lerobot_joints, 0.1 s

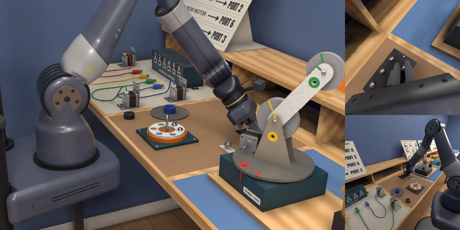R joints 19 41 101 -81 22 -72, 526 -245 23, 39 -52 -76, -80 -61 1, 14. Torso joints 425. Camera -447 -1011 573, 60 71 -38, 77 -63 3
{"j1.pos": 18.9, "j2.pos": 40.7, "j3.pos": 100.8, "j4.pos": -81.4, "j5.pos": 21.6, "j6.pos": -72.3, "grip.pos": 13, "t1.pos": 425.0}

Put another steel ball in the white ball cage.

{"j1.pos": 18.9, "j2.pos": 40.1, "j3.pos": 100.9, "j4.pos": -79.9, "j5.pos": 21.6, "j6.pos": -73.8, "grip.pos": 7, "t1.pos": 425.1}
